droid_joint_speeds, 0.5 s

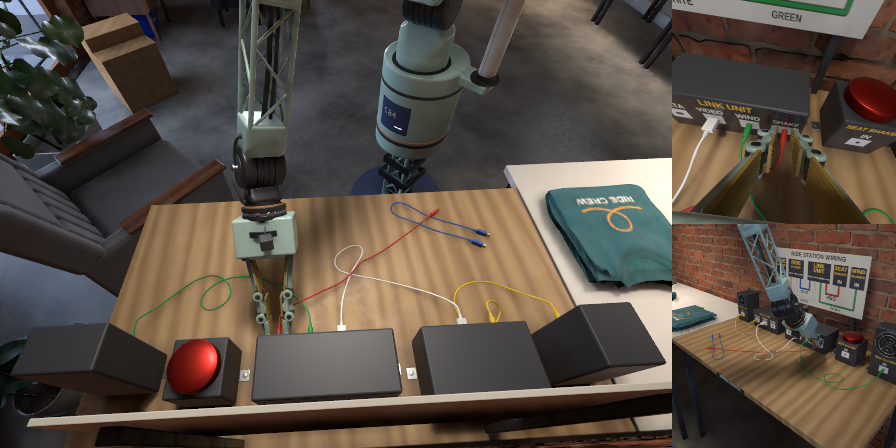R joints -10 53 106 -63 -30 28, 924 316 75, 44 54 -72, 77 -64 0, 24. Torso joints 154. Camera 983 574 770, -40 -42 -82, -71 70 -1

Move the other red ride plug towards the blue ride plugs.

[0.02, -0.05, 0.03, -0.13, -0.02, 0.06, 0.87, 0.000]
